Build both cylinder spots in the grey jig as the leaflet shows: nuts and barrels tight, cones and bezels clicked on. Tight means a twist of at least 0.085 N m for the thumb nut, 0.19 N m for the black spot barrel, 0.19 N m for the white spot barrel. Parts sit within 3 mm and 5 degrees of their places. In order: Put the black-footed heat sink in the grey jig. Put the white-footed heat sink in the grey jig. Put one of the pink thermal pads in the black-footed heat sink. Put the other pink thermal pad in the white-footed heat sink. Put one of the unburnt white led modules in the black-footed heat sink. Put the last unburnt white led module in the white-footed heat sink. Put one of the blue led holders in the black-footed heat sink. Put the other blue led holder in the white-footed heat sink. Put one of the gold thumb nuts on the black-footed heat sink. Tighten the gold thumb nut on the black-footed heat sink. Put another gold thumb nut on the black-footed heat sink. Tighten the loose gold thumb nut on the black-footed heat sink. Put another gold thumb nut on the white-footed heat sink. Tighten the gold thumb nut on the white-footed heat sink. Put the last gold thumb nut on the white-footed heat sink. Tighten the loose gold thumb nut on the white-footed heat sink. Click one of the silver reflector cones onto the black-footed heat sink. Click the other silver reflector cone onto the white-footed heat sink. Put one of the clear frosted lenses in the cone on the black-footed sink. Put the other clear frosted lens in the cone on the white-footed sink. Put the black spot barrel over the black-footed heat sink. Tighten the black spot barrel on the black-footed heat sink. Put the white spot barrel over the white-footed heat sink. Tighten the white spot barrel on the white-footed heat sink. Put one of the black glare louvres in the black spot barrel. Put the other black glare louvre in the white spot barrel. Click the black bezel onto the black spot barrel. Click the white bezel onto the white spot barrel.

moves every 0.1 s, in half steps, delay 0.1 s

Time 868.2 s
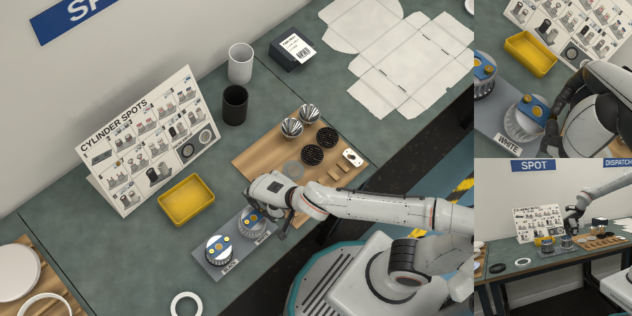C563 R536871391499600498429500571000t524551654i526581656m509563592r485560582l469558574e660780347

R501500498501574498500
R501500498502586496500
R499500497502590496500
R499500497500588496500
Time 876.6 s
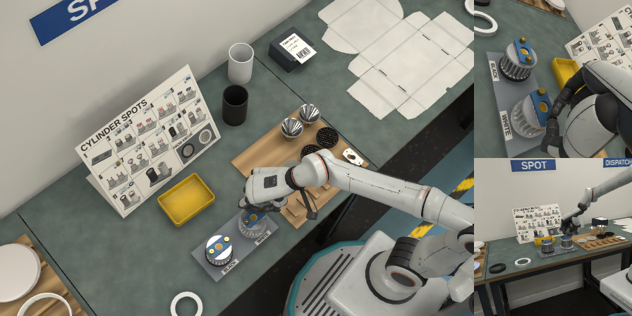C563 R535870391500600498400500508000t524551654i526579656m509564589r485560579l469560572e654779345

R503500499502542501500
R503500499502540501500
R503500499502538501500
R503500499502538501500
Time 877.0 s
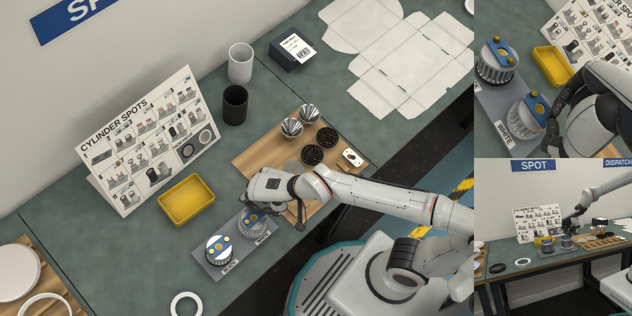C563 R535870391499600499408500539000t524551654i526579656m509564589r485560579l469560572e659780344

R504500497501540498500
R502500496501544498500
R501502498501546498500
R501502498501548498500
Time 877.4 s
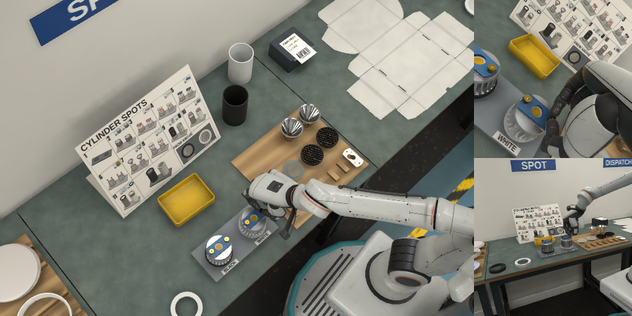C563 R536870391499600499425500566000t524551654i526579656m509564589r485560579l469560572e661780346

R501502498501554498500
R501502498501570498500
R501502498499584497500
R499500497499588497500
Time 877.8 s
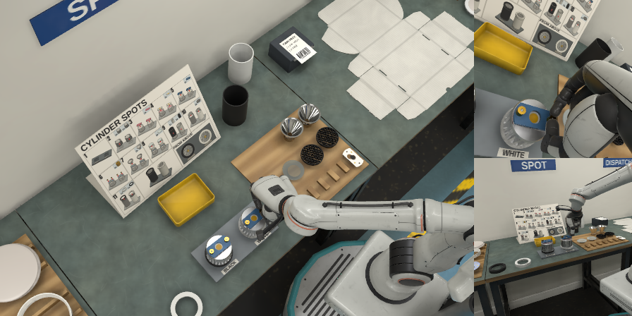C563 R536870391498600499464500593000t524551654i526579656m509564589r485560579l469560572e655779350

R499500497500588496500
R499502497500588496500
R499502497499574497500
R501502498499540497500
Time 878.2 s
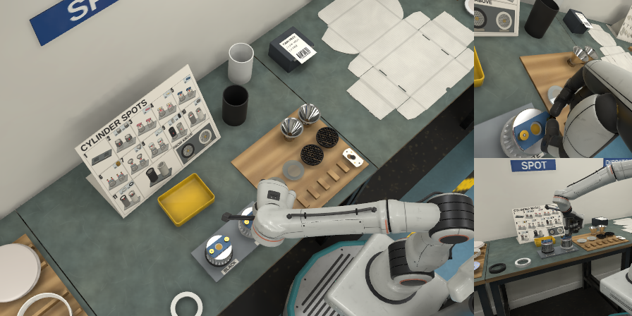C563 R536870390497600500529501596000t524552654i526579656m509564589r485560579l469560572e635778352

Rt501505498i501495498
Rt500501500i500499500
Rt500499500i500501500
Rt500498500i500501500
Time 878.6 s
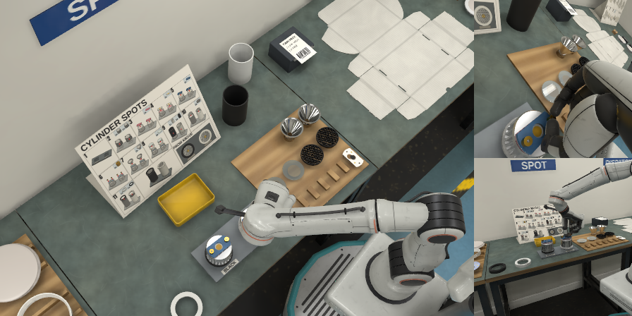C563 R536870390498600500540501592000t523551654i526581657m509564589r485560579l469560572e628779352

Rt500497500i500502500
Rt501497500i500502500
Rt500496500i499506499m500499505r500499502l501498503
Rt500498500i499506499m500498510r500499505l500498504
Rt500499501i499503500m500497511r501496507l501497508
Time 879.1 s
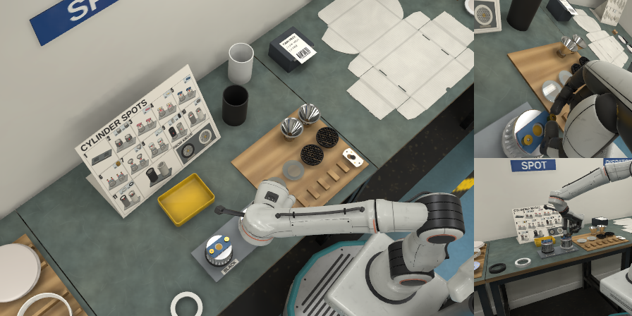C563 R536870390499600499540501592005t524548654i525584656m509564590r485560580l469559573e628779352

Rm500500508r500498508l500499505
Rm500500506r500500506l500501504
Ri500499500r500501505l500500502
Rm500500503r500500503l501500502
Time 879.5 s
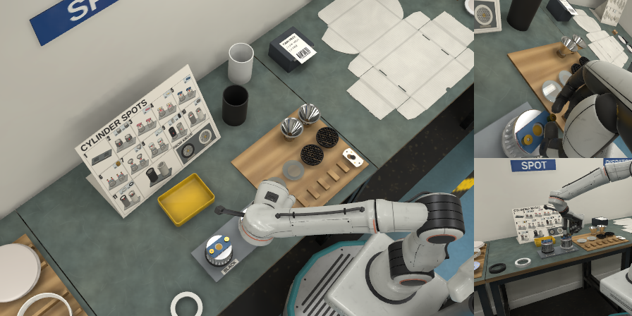C563 R536870390499600500539501592007t524546655i525588657m509562602r486557589l469557580e628779352

Rr500500503
Rr500500502l501499502
R502498501500494500500
R502494501499480497500
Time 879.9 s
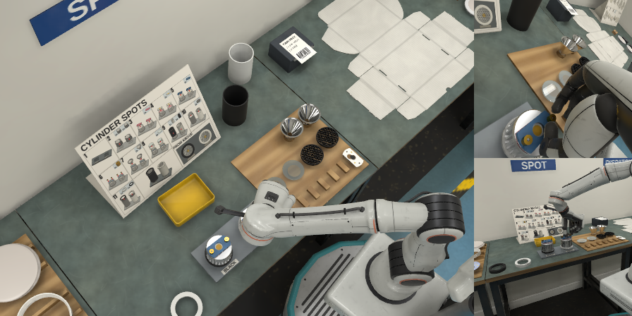C563 R536870390499600500539501592007t524546655i525587657m509561605r486557594l470556583e628779352

R501490503499460497500l500499501
R501492503500434500500
R503496504499416502500
R503496504499410502500
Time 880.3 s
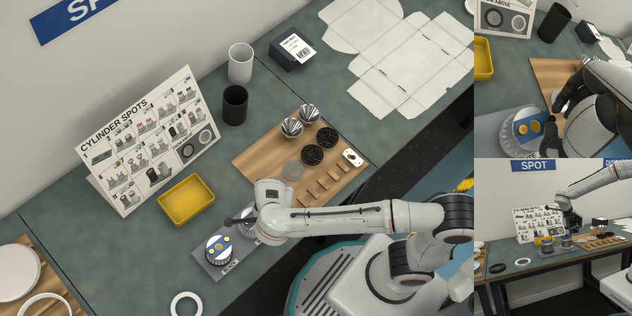C563 R536869390501600499501501600007t524546655i525587657m509561605r486557594l469555585e637778352

R501496503500414504500
R502498501500426504500
R502498501500434504500
R501496503498442504500
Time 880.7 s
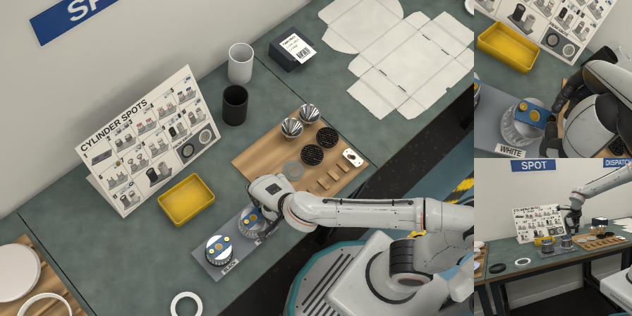C563 R536869391502600499443502582007t524546655i525587657m509561605r486557594l469555585e655779350

R501496503498450504500
R501496503500456504500
R501498503500458504500
R501498503499460502500
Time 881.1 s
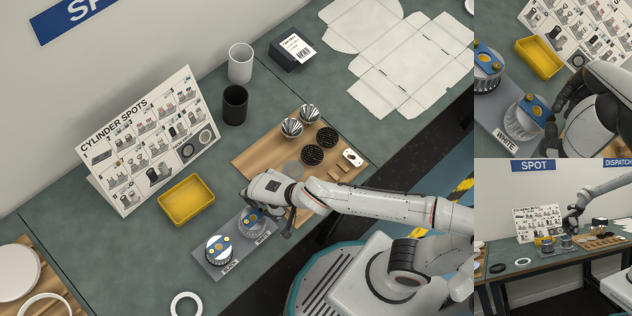C563 R535869391501600500416501554007t524546655i525587657m509561605r486557594l469555585e660780346

R499498502499460502500
R499498502497460501500
R499500502497460501500
R499500502497460501500
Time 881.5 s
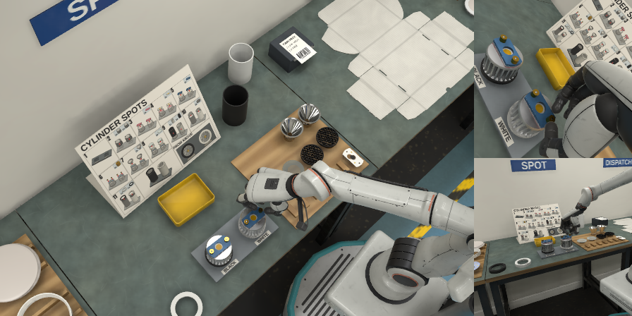C563 R535869391501600500403501525007t524546655i525587657m509561605r486557594l469555585e658780344

R499498502497456501500
R499498502497452501500
R498498499497450501500
R498500499497448501500
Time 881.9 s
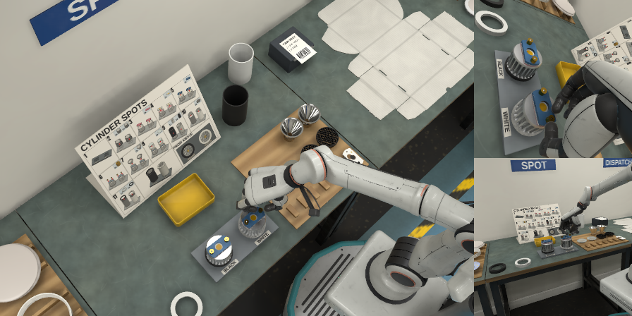C563 R535869391501600500401501490007t524546655i525587657m509561605r486557594l469555585e652779345

R500500500497440501500
R500500500496432498500
R498500499496424498500
R498500499496414498500
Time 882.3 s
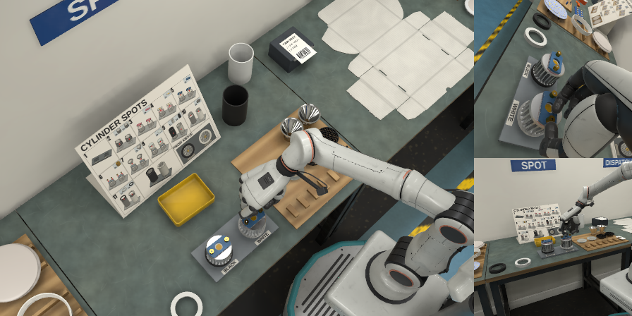C563 R534869391500600501417500444007t524546655i525587657m509561605r486557594l469555585e641778352

R498500499497410496500
R498500499497410496500
R499504497497428496500
R501508498496452498500
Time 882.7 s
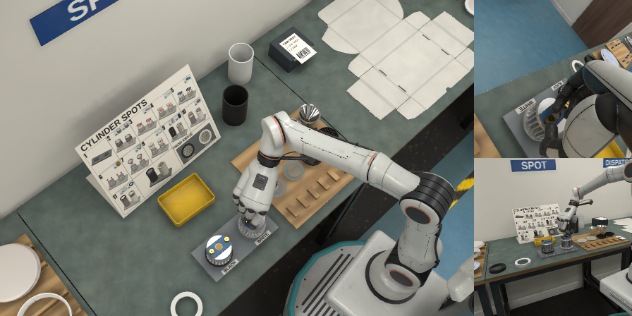C563 R534869390498600500469500405007t524546655i525587657m509561605r486557594l469555585e624780364

R503506499498476499500t501505500i501495500
R503502499499492497500
Ri500495500
Rt500498500i500495500
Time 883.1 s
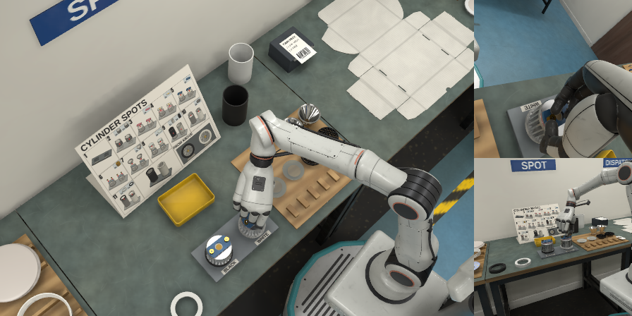C563 R534870390499600500485499401001t525550655i526583657m509562605r486557594l469555585e618783368

Ri500498500
R503498499500500500500t500502498i500497498m499500499r500500499l501500499
Rt501507497i501495496m500500496r500500496l501501496
Rt501509496i502493495m500499495
R502498501m500500495r500500496l501501496
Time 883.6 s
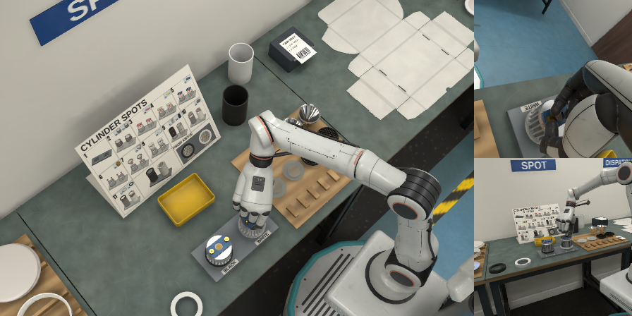C563 R534870390499600499484499401000t525550654i526580656m509562604r486557592l470555583e618783368

Rt500508497i501493497m500500495r500500496l501501496
Rm500500496r500500496
Rt501506498i501494498m500500496r500501496l500501497
Rt501502499i500497499m500500496r500501496l500501497
